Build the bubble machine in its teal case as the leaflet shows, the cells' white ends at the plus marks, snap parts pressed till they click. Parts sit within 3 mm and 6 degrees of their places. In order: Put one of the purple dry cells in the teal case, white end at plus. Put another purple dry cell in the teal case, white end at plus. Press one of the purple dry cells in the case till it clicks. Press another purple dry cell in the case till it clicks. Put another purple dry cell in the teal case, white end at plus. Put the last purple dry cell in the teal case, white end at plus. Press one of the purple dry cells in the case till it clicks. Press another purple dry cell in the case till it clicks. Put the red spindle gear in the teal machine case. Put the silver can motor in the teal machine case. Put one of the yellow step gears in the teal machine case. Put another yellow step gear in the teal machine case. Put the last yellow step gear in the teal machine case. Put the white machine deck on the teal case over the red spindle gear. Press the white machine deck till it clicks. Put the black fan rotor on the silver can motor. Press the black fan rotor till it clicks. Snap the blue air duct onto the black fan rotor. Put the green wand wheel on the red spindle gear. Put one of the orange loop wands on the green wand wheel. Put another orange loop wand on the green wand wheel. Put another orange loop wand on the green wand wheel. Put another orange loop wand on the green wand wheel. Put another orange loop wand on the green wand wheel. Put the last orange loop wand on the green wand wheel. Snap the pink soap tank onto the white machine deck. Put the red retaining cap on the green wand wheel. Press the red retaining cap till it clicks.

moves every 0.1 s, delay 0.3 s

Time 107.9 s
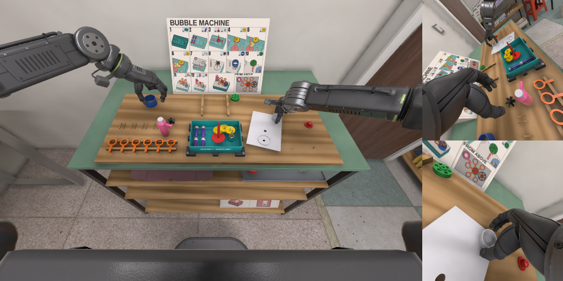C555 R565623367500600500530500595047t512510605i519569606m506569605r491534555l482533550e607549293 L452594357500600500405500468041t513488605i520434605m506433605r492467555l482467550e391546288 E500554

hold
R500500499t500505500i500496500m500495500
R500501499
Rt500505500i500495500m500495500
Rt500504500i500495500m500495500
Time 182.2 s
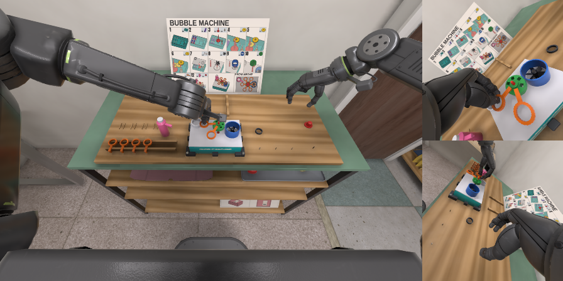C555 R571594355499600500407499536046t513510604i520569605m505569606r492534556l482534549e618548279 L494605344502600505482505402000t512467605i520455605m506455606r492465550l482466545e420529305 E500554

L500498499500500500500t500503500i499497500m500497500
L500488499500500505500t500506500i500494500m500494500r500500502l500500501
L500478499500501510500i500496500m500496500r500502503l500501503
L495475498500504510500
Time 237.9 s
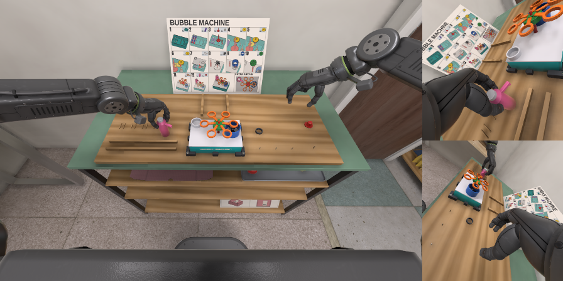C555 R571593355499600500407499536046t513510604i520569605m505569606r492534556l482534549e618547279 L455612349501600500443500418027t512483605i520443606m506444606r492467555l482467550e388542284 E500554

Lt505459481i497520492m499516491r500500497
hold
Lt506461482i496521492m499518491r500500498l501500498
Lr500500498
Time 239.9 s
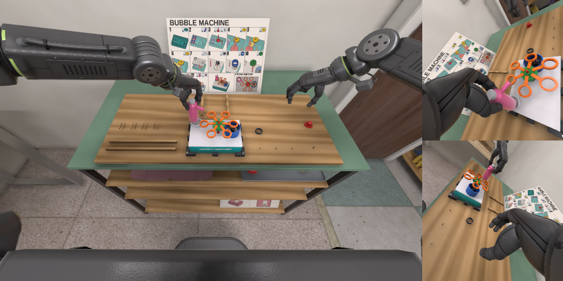C555 R571594355499600500407499536046t513510604i520569605m505569606r492534556l482534549e618547279 L485594351500600499436499423023t512480604i519444606m507445605r491465547l482465543e406530298 E500554

hold
hold
hold
hold
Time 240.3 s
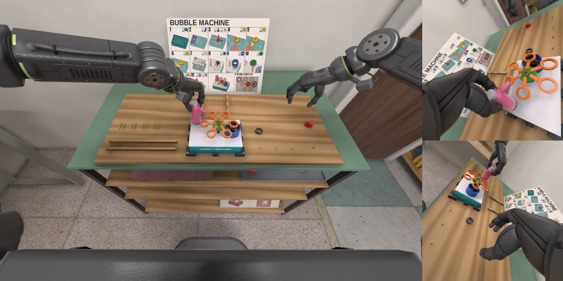C555 R571593355499600500407499536046t513510604i520569605m505569606r492534556l482534549e618547279 L486595351501600500435501424023t512480604i519444606m507445605r491463547l482465543e407531298 E500554

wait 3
L499502500500497500500
L499504502500495500500
L499505501500495500500
L499505500
L499506499
L499506499
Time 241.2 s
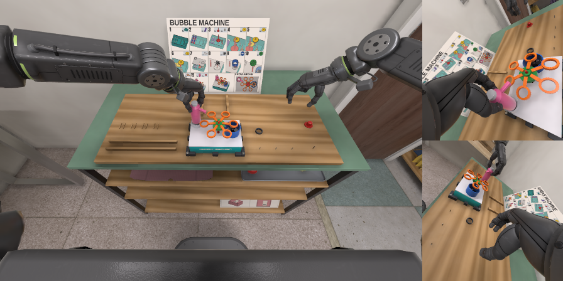C555 R571593355499600500407499536046t513510604i520569605m505569606r492534556l482534549e618547279 L486596351501600500438500422023t512480604i519444606m507445605r491463547l482465543e407531299 E500554

hold
hold
L500500499
hold
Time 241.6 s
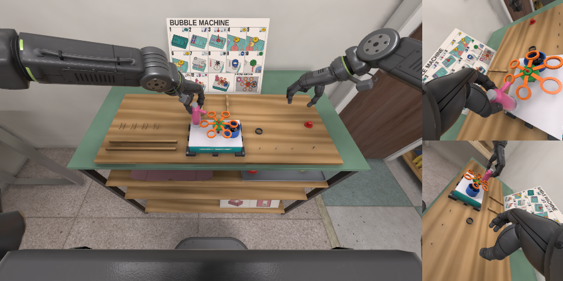C555 R571593355499600500407499536046t513510604i520569605m505569606r492534556l482534549e618547279 L486598352501600500439500421023t512480604i519444606m507445605r491463547l482465543e407532299 E500554

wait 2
L499506499
L499512499
L499516499
L499515499t507461482i499521492m497519490
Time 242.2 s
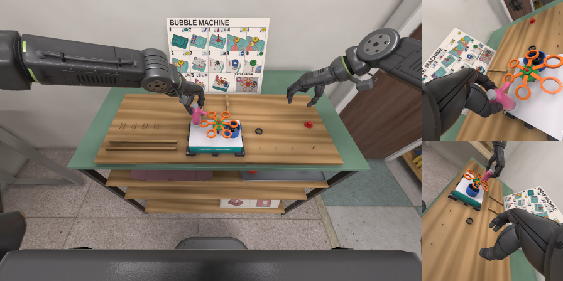C555 R571593355499600500407499536046t513510604i520569605m505569606r492534556l482534549e618547279 L486599352501600500439500421023t512480604i519444606m507445605r491463547l482465543e408532299 E500554

L499514499
Lt506462482i497521492m500518492
L500512500499500500500m505513494
L500510500
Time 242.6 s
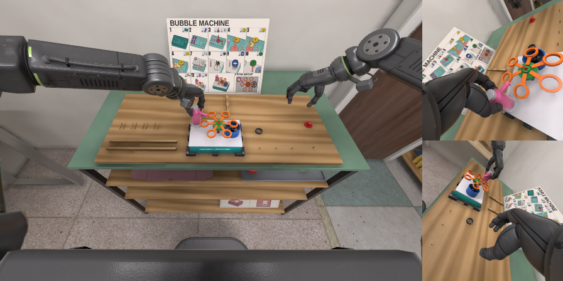C555 R571593356499600500407499536046t513510604i520569605m505569606r492534556l482534549e618548280 L486601352501600501439501421021t512480604i522444606m501448604r491463547l482465543e408534301 E500554

L501505499
L502501498e502497500
L502500498
hold
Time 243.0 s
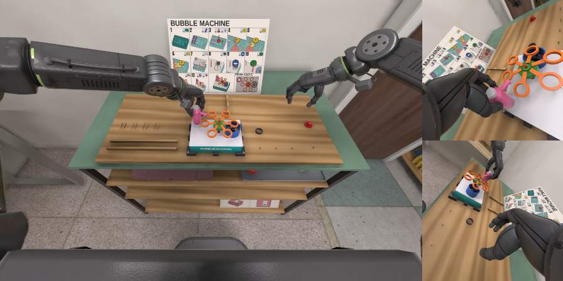C555 R571593356499600500407499536046t513510604i520569605m505569606r492534556l482534549e618548281 L486602353501600501440501420021t514479604i522443606m503448604r491463547l482465543e408534301 E500554

hold
hold
hold
R507506500500504500500t500503500i500497500m500497500l501499501 L502500498t502471489i496518494m501512494
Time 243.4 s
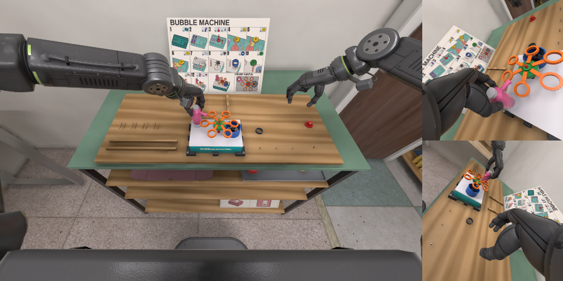C555 R571593355499600500407499536046t513510604i520569605m505569606r492534556l482534549e618547280 L486601352500600500440500420021t514479604i522443606m503448604r491463547l482465543e408533300 E500554

R515514502500508500500i500498500m500498499 L502499498t500490498i499506499m501504499
R526524504500514500500t500509499i499496500m500496499r500500498l501500499 Lt500501500i500499500m500499500
R534532506500518500500t500501500i500499500m500499500r500501500l500500501 Lt500501500i500499500
R539536507500521500500t500506500i500496500m500496500r500500499l500500499 L501499498500500500500t500501500i500498500m500498500
R541538507500522499500t500497500i500499500m501500500r500500501l500500501 L501497498t500501500i500498500m500497500
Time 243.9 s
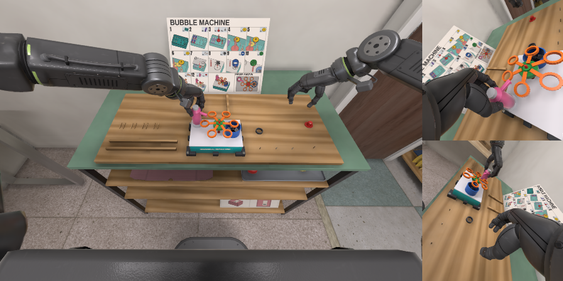C555 R574596356499600500409500541041t513513604i520567605m505566605r492533556l482533550e619549278 L486601352500600500440500420023t514481604i522442606m503448605r491463547l482465543e408533300 E500554

R540538507501523499500t500498500m500501500 L500488498500502500500t500504499i500494499m500493500r500501501l500500501
R539536507501522499500i500501500 L499477498500504500500t500508500i499491499m501487500r500500503
R532530505501518500500 L493468497500507500500t500506500i499494499m502489500r500501504l500502504
R523522504500513500500 L486465495500509500500t499502501i499497500m502494501r500503504l500501503
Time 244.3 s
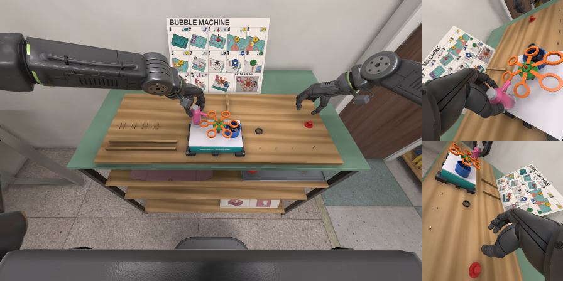C555 R586608359499600500420500561036t513516604i520564605m505564605r492534555l482533550e621553274 L486600352500600500440500420029t513483604i522440606m503444605r491463547l482465543e408532299 E500554

R512512502 L469474489500512500500i499500500r500502504l501501505
R505505501500504499500 L454485484500514500500r500500503e461507471
L442497481500515500500t500499500r500500503l501501502e453517464
L438505479500516500500l500500501e454522461
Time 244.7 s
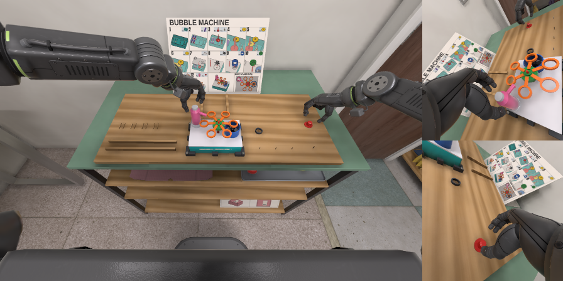C555 R596618361499600500434500575039t513514604i520565605m505565605r492534556l482533550e621556274 L483591351500600500434500425044t513489605i521433605m505433605r491466552l481466546e403530295 E500554

L438510479500516500500l500500501e458525460
L441512480500515500500l500500501e465523461
L452512483499512500500
L464510487499509500500
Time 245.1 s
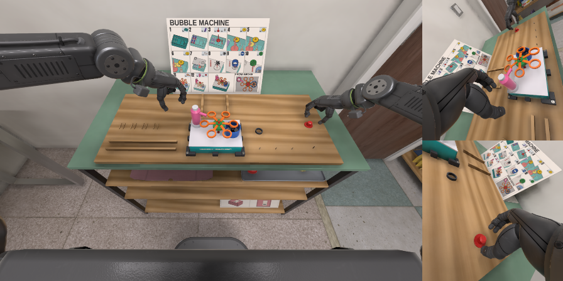C555 R597619361500600500436500576039t513514604i520565605m505565605r492534556l482533550e621556274 L466590345500600501422501438042t513488605i520433605m505433606r492466555l482467549e388536282 E500554

L479506492499506500500
hold
hold
hold
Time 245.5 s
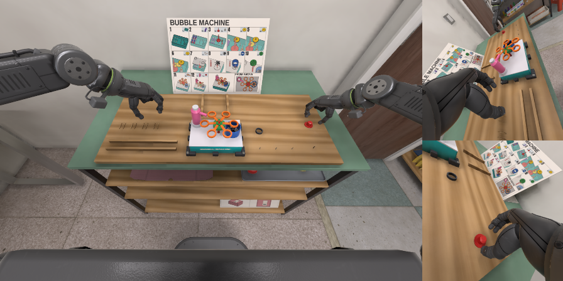C555 R597618361500600500436500576039t513514604i520565605m505565605r492534556l482533550e622556274 L451593340501600501414501449042t513488605i520433605m505433606r492466555l482467550e381541273 E500554

hold
R498507498t500503500i500497500m500498500
R497515499t500505500i500495500m500495500
R497519499t500505500i500495500
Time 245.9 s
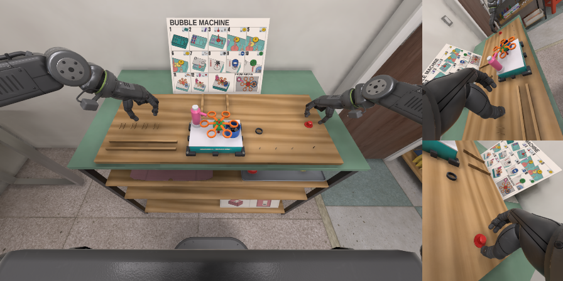C555 R597618361500600500436500576039t513514604i520565605m505565605r492534556l482533550e621556274 L449593339501600500413501450042t513488605i520433605m505433606r492466555l482467550e381542273 E500554

R498517499t500504500i500495500m500495500 L500500499
R499511499t500504500i500495500m500495500
Ri500495500m500495500
Rt500504500i500495500m500495500
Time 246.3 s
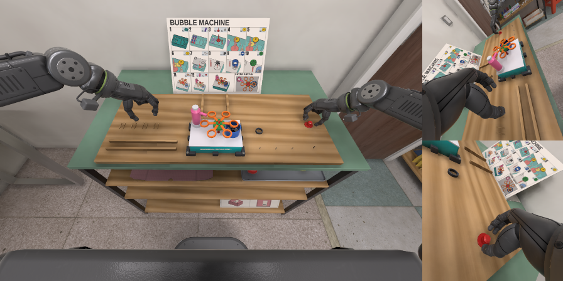C555 R597624361500600500435500576028t513519604i520559605m505560605r492534556l482533550e621558275 L449593339501600500413500450042t513488605i520433605m505433606r492466555l482467550e381542273 E500554

Rt500504500i500495500m500495500
Rt500504500i500495500m500495500
Rt500504500i500494500m500495500
Rt499500500i500494500m500495500
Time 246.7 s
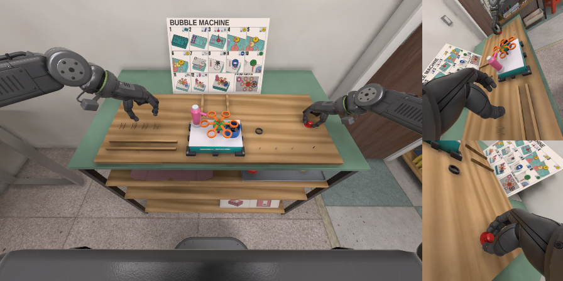C555 R597625361500600500436500576018t513523604i520553605m505554605r492534556l482533550e621558275 L449594339501600500413500450042t513488605i520433605m505433606r492466555l482467550e381542273 E500554

Rt500499500i500499500m500495500
Rt500504499i499498499m500499499
Rt501511498i499497499m500499499r500500499l500500499
Rt501514496i499494498m500498498r500500497l500500498
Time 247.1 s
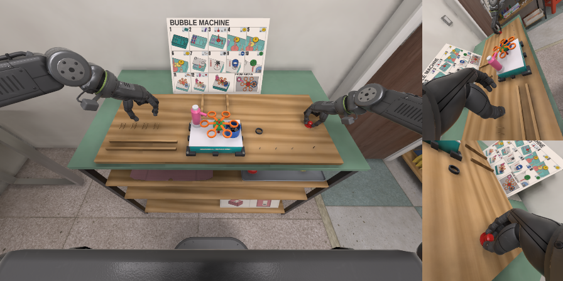C555 R597625361500600500436500576013t512523605i520548606m505549606r492534556l482533550e621558275 L449594339501600500413500450042t513488605i520433605m505433606r492466555l482467550e381542273 E500554

R499498498t501511497i499495498l501500498
R496491498501499500500i499494498m500496498l501500498e501494499
R490482497t502509498r500500498l501500498
R476474494500497500500r500500498
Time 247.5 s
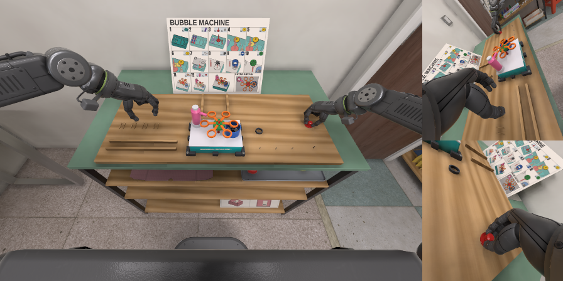C555 R597625361500600500436500576011t512526604i520549606m505550605r492534553l482533548e621558275 L449594339501600500413500450042t513488605i520433605m505433606r492466555l482467550e381542273 E500554

R461470491500495500500r500500498l500500498
R448468488500494500500t502511497i499493498m500495498r500500498l500500498
R441468487500493500500t502512496r500500498
R437468487500493500500i498493497r500500498l500500498e495485509
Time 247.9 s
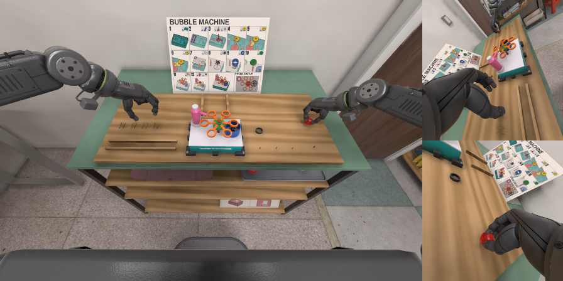C555 R590618360500600500433500575011t513526605i520549606m505550605r492533551l483533546e621554274 L449593339501600500413500450042t513488605i520433605m505433606r492466555l482467550e381541273 E500554

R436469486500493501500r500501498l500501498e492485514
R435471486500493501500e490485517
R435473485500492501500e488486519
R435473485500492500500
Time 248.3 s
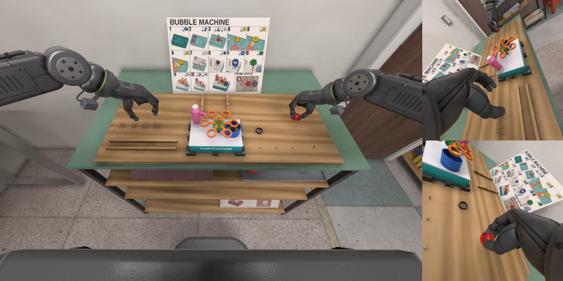C555 R570608356500600501428500569011t513526604i520549606m505549605r492534549l482533544e621550275 L449594339501600500413500450042t513488605i520433605m505433606r492466555l482467550e381542273 E500554

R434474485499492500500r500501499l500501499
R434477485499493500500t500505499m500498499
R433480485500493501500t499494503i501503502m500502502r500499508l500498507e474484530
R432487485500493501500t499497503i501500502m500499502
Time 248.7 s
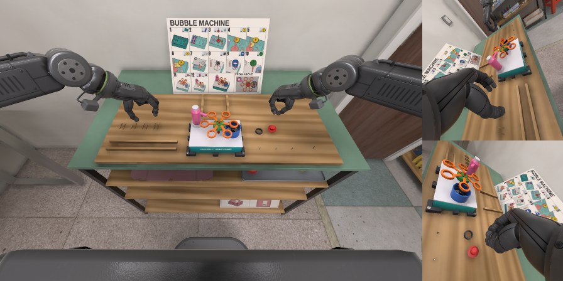C555 R549600351501600501422500563000t514535602i519543604m505545603r492534548l482534543e616546282 L449594339501600500413500450042t513488605i520433605m505433606r492466555l482467550e381542273 E500554

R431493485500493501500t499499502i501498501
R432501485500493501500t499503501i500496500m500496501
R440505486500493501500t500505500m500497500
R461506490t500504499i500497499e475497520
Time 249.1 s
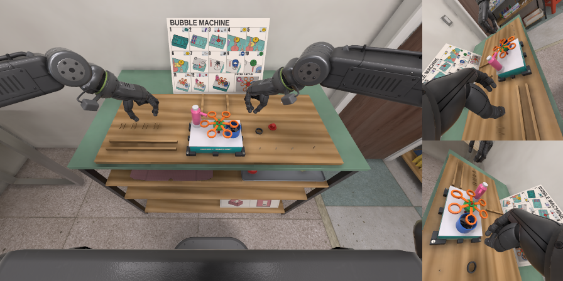C555 R530595347500600500418500557001t513531604i520545606m505545605r492533555l482532549e610542289 L449594339501600500413500450042t513488605i520433605m505433606r492466555l482467550e381542273 E500554

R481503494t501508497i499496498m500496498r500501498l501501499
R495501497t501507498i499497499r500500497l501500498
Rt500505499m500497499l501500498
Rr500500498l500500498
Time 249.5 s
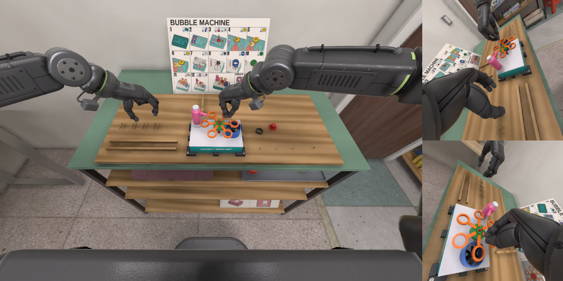C555 R512596343500600500414500551000t513535604i520542605m505542605r492534555l482533550e598539299 L450594339501600500413501450042t513488605i520433605m505433606r492466555l482467550e381542272 E500554

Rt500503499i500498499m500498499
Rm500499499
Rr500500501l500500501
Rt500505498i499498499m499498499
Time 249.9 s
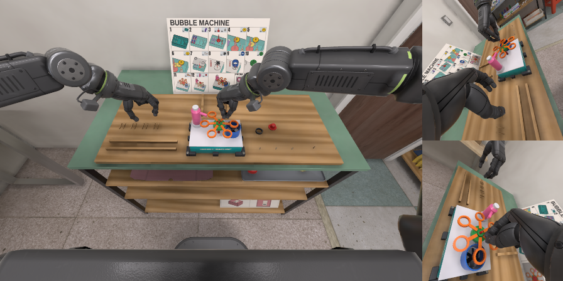C555 R511596343500600500414500551000t512535605i520542605m506542606r492534552l482533547e598539299 L449594339501600500413501450042t513488605i520433605m505433606r492466555l482467550e381542273 E500554

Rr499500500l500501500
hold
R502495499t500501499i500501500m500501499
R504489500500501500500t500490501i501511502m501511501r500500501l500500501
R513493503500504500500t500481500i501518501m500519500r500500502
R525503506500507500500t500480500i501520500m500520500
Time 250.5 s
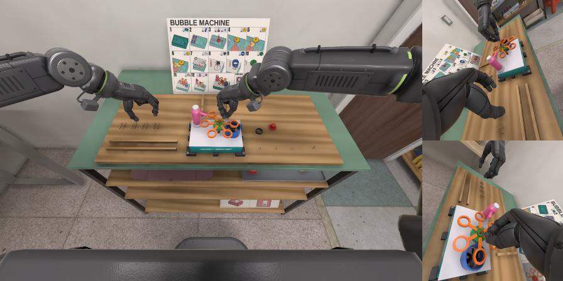C555 R511596343500600500414500551000t512535604i520542605m505542605r491534553l482534547e598539299 L449594339501600500413501450042t513488605i520433605m505433606r492466555l482467550e381542273 E500554

R539516510500511500500i499514499r500500502l500500501
R549525513500514500500i499507499
R556529515500516500500e525514479
R558531516500517499500e523513479
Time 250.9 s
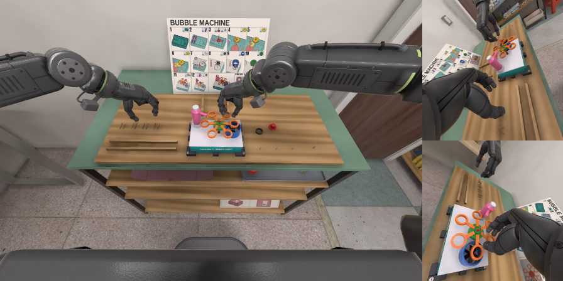C555 R516595344500600500417500555031t512518604i521561606m505562605r491534554l482534548e602540296 L449594339501600500413501450042t513488605i520433605m505433606r492466555l482467550e381542273 E500554

R558531516500518499500e520512480
R558531516500518499500
R558530516500517500500
R557529516501516499500
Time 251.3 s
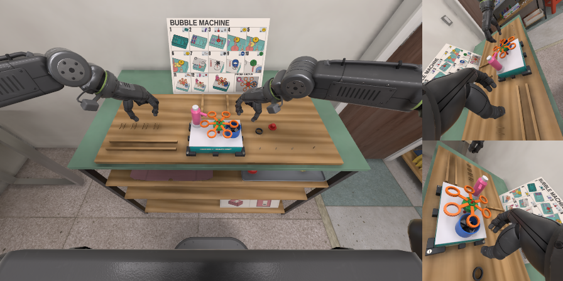C555 R534605350499600500428500569039t512514604i520565605m505565605r491534555l482534549e610545289 L449594339501600500413501450042t513488605i520433605m505433606r492466555l482467550e381542273 E500554

R548524513501514499500
R537518510501511499500
R523511506500507500500
hold
